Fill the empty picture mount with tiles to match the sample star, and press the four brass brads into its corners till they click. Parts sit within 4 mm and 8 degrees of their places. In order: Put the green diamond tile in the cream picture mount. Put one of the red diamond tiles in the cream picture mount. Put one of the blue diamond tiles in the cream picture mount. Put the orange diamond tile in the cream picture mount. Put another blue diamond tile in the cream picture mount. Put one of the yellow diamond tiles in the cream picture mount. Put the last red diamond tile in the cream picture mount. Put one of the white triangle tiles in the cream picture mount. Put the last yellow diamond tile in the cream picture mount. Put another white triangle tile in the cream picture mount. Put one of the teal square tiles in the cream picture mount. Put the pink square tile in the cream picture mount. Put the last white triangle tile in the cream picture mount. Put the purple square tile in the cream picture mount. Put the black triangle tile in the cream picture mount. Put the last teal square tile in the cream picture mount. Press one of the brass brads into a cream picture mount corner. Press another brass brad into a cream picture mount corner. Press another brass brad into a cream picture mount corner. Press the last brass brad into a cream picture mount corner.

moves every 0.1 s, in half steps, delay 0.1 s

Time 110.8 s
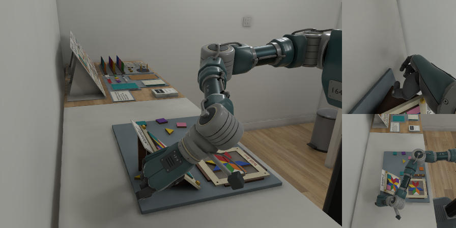C521 R496602385478581554416513447019t517523607i517571608m506544574r490540566l479539559e537539453

R484498541502510500500 B500496522
R483500541502510500500e493496524 B500496522
R485500540500510500500e493496526 B500496523
R484500544500510500500e490496530 B499497524
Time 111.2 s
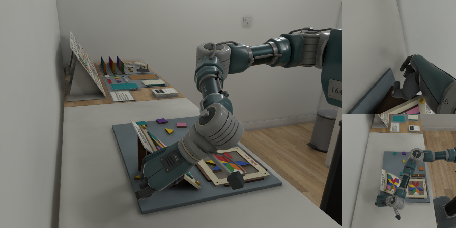C521 R496602385478581554416513447019t517523607i517571608m506544574r490540566l479539559e534539453

R483500544500510500500 B499496524
R482498543500510500500 B500496524
R482496545500510500500 B500496524
R481498545500510500500 B500496524
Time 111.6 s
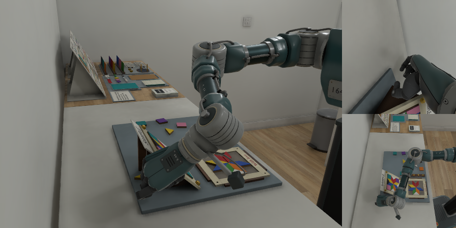C521 R496602385478581554416513447019t517523607i517571608m506544574r490540566l479539559e531538454

R484498545500510500500 B500496525
R483498544500510500500 B500496525
R482500544502510500500 B500496525
R483498546502510500500e491496531 B500496524
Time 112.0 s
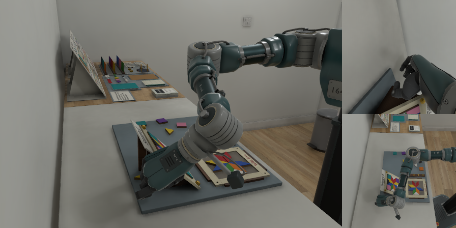C521 R496602385478581554416513447019t517523607i517571608m506544574r490540566l479539559e527538454

R482498546500510500500e490494533 B499496524
R482498543500510500500e491492529 B499497524
R483500543500510500500e491498533 B500497524
R484498542500508500500 B500496524
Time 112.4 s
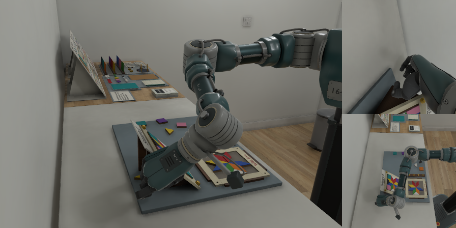C521 R496602385478581554416513447019t517523607i517571608m506544574r490540566l479539559e524537453

R484500541500508500500 B500496523
R484500543502510501500 B500496522
R487498540502510501500 B500497521
R487498538500508500500 B500497521
